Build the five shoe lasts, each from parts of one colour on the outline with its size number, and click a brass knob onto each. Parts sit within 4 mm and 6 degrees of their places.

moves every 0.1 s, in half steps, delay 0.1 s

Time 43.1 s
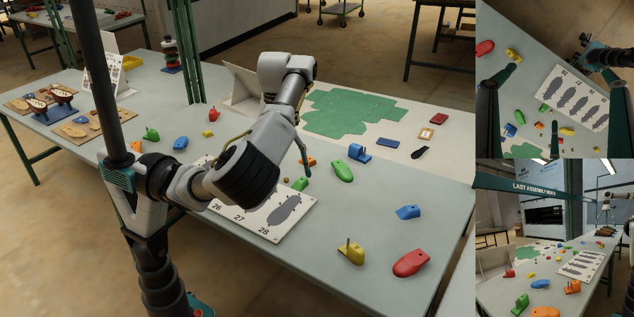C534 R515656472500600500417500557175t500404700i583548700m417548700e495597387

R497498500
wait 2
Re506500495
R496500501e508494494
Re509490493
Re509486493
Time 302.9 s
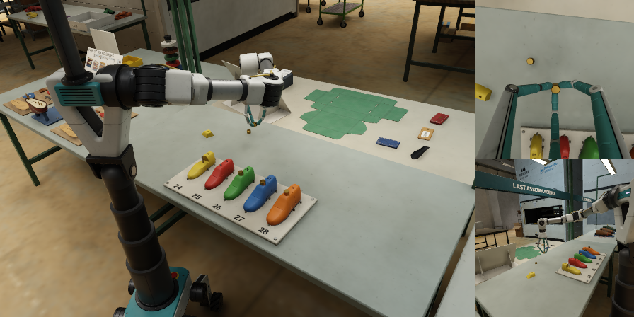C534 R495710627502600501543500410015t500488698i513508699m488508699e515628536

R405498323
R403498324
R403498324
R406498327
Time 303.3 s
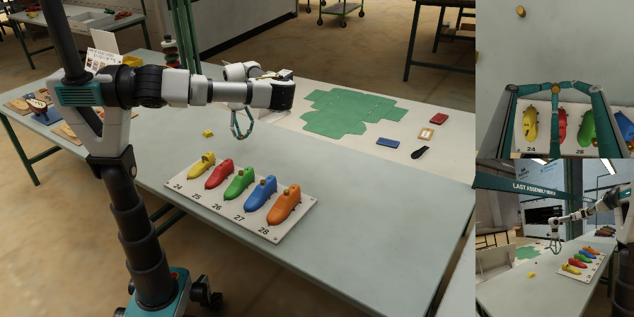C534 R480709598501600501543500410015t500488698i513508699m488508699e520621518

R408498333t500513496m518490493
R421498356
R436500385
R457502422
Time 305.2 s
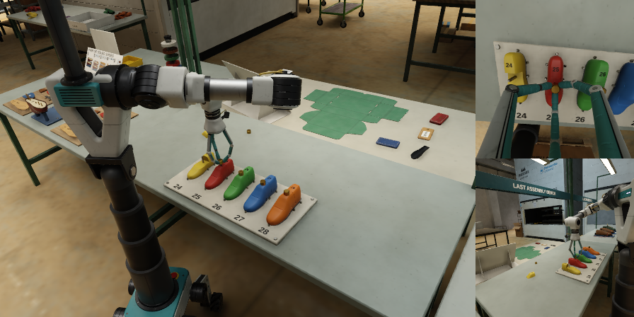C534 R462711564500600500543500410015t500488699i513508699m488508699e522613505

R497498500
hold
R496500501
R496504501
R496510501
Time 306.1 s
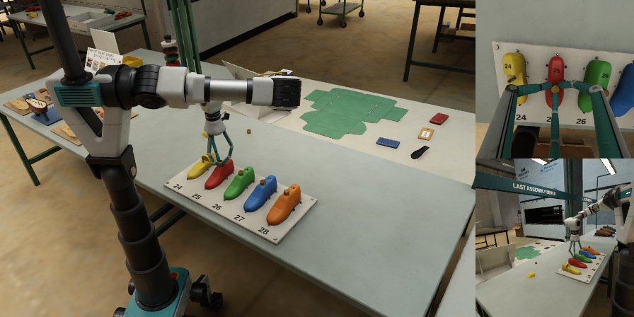C534 R462714565500600500543500410015t500487699i513508699m488508699e522615506

R499510498
R497508500
R497496500
hold
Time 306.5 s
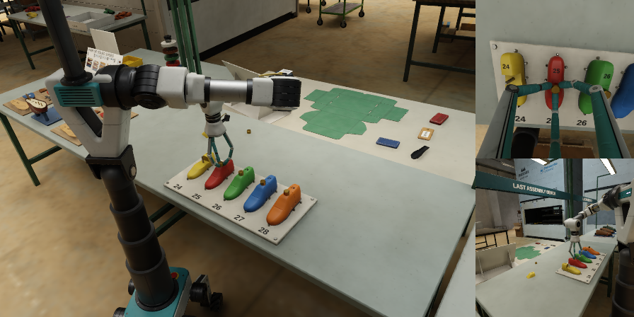C534 R462715565500600500543500410015t500488699i513508699m489508699e522615506

hold
hold
hold
hold
Rt500507498i489494496m510494496
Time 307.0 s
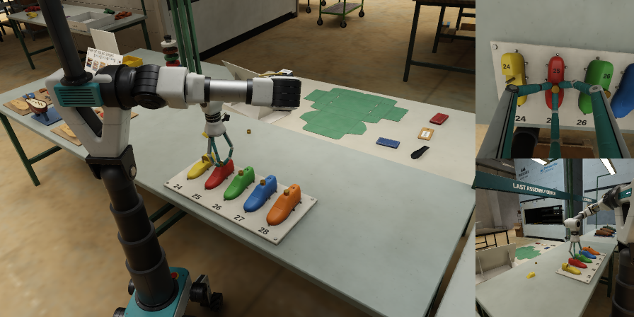C534 R462715565500600500543500410015t500488699i513508699m488508699e522615506

Rt500501500i499499500m501499500
Rt500499500i501500500m499501500
Rt500498500i501500500m499501500
Rt500498500i501501500m499501500
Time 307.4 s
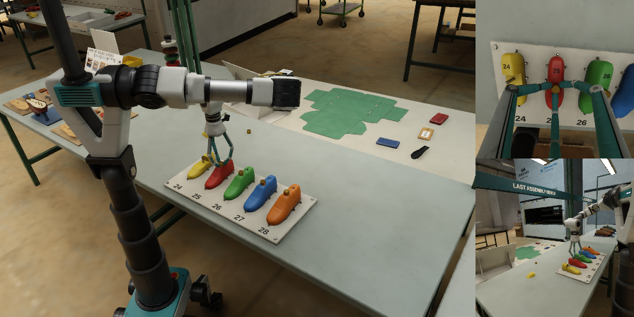C534 R462715565500600500543500410019t500486699i515509699m486509699e522615506

Rt500498500i502501500m498501500
Rt500498500
Rt500498500i501500500
Rt500498500
Rt500498500m499500500
R496496498
R496492498
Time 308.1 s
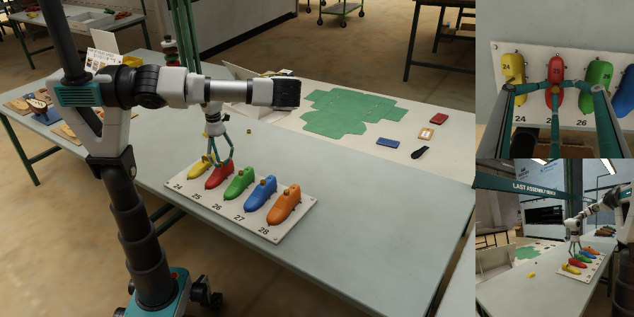C534 R462715565500600500543500410025t500481699i517510700m484510699e522615506

R498488497
R499486498
R499484498
R499484498
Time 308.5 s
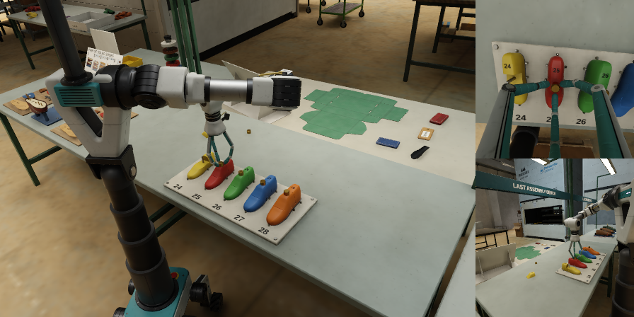C534 R462713565500600500543500410025t500481699i517510700m484510699e522614506

R498484497t500504500i496497500m504497500
R498484497
R498486497t500504500i496497500m504497500
Rt500504500i495498500m504498500
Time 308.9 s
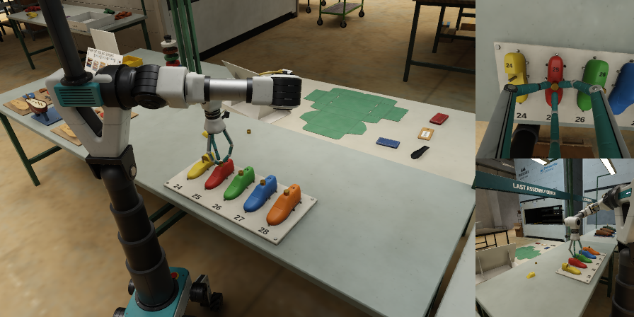C534 R462711565500600500543500410016t500485699i513507700m488507699e522613505

R497498500t500504500i495498500m504498500
R497504500t500504500i495498500m504498500
R497510500t500504500i496497500m504498500
R498512497t500504500i496497500m504498500
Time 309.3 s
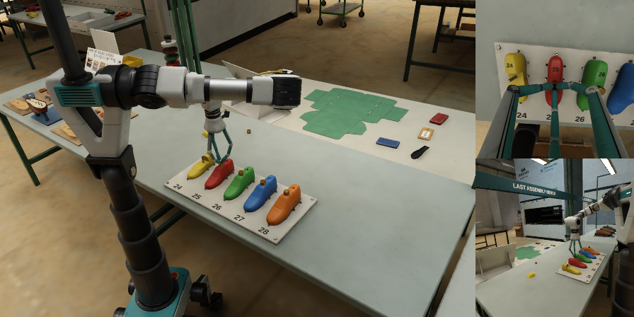C534 R462711565500600500543500410005t500491699i507504700m492505699e522613505

R498512497t500504500i496497500m504498500
R497518500t500504500m504498500
R497522500t500504500i495498500
R497528500t500504500m505498500
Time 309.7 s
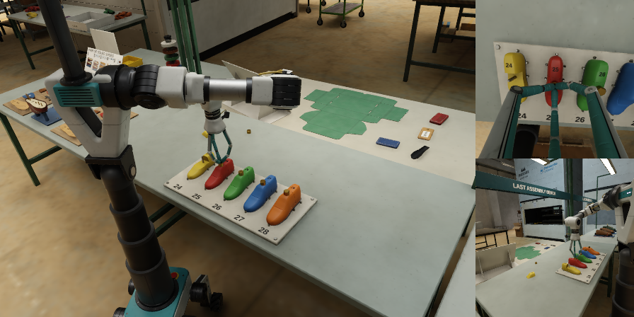C534 R462712564501600500543500410002t500494700i507504700m493504699e522614505

R498498501
hold
R498500501i497499499m502499499
Rt500507498i493496497m507496497
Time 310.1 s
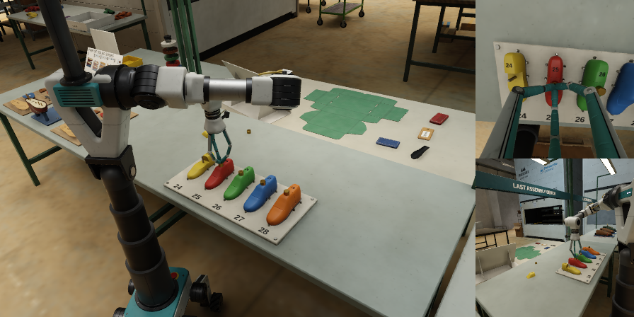C534 R462711565500600500543500410000t500495700i506504700m494504700e522613505

hold
hold
R498500497i493495497m507495497
R498494497t500512495i486491494m514491494
R497488500500502500500t500517493i480487490m520488490
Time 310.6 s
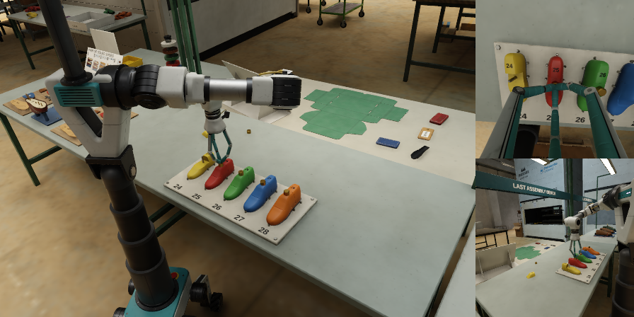C534 R462711565500600500543500410000t500496700i505504700m495504700e522613505

R494470512500510500500
R489456531500520500500t500515494m518488491
R478454566500540500500t500504497i492494495m508494495
R470464597500558500500t500483499i511505499m488505499
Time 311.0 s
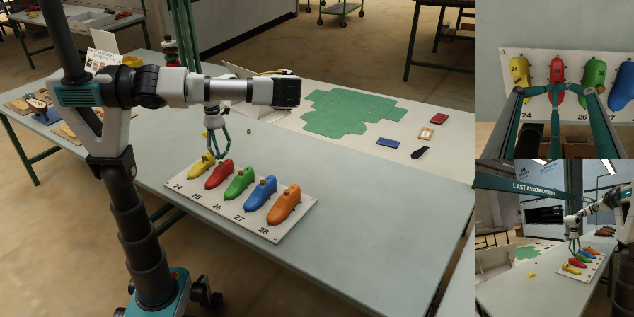C534 R461706569500600500534500406000t500496699i504504699m495504699e522615508

R461476632500578500500t500470500i525514500m475514500
R457486653500592500500t500471501i525515501m475515501
R453492667500600500500
R451496671500604500500i506503500e437574643
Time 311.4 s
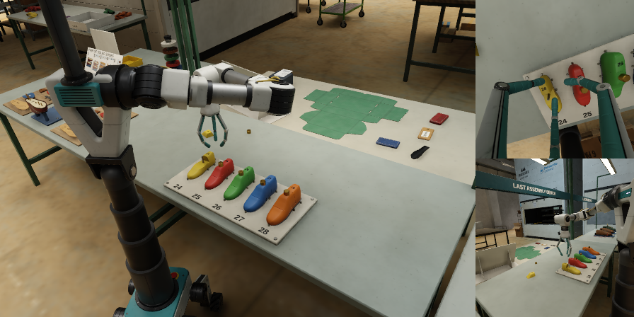C534 R455703593500600499487499401056t500465699i529517699m470517699e516631529

R449496672502606499500
R449498672502606499500
R451500671502606499500
R451504671502606499500
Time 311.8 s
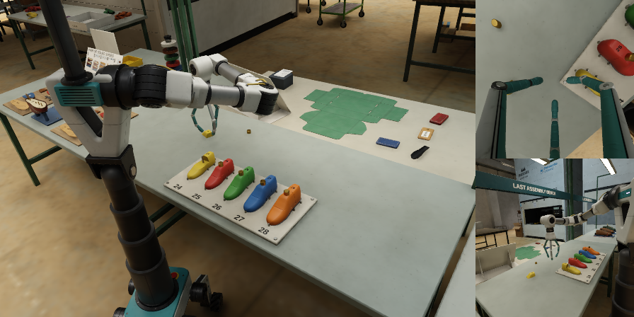C534 R447703622499600499433499426059t500464699i531518699m469518699e503640553

R452520669502604499500
R453538664502600499500
R459560646503590498500
R465576621503576498500
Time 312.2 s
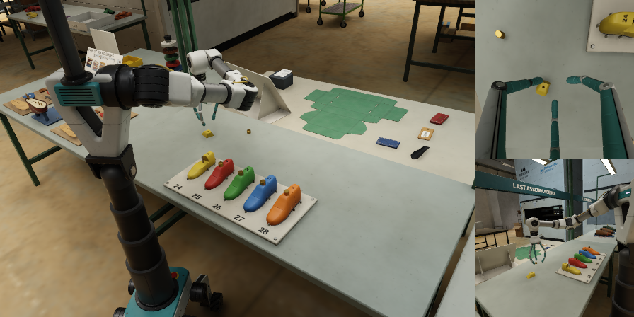C534 R440709649499600499403499474059t500464699i531518699m469518699e484644573

R475580585503554498500
R485574552504534499500
R493554526504518499500
R496532508
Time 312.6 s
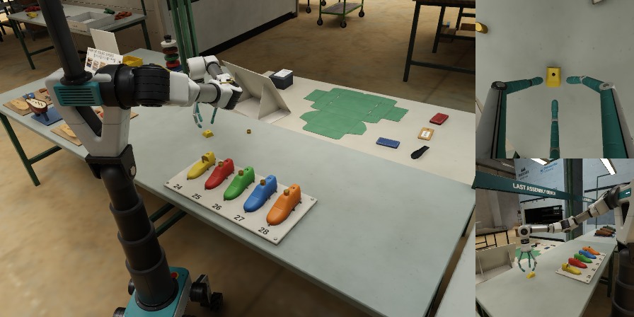C534 R437721661500600499400500500059t500464699i531518699m469518699e474647579

R497514500
R499504498
hold
hold
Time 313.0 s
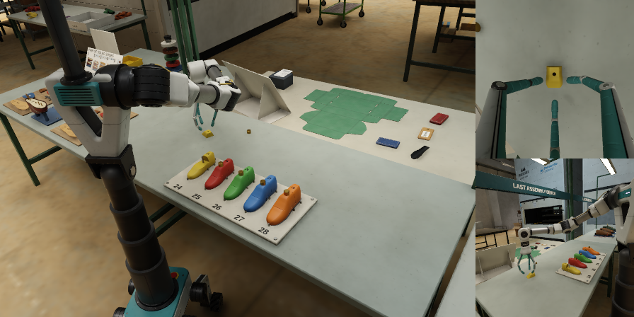C534 R437723662500600500400500501059t500464699i531518699m469518699e473648579

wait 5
R498496497
hold
hold
hold
R499502498
R499506498
R497520500
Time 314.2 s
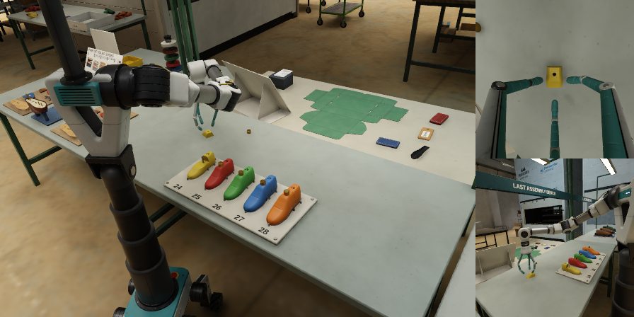C534 R437723661500600500400500501059t500464699i531518699m469518699e473648579

R497530500499500498500
R497540500
R497540500
R498534497
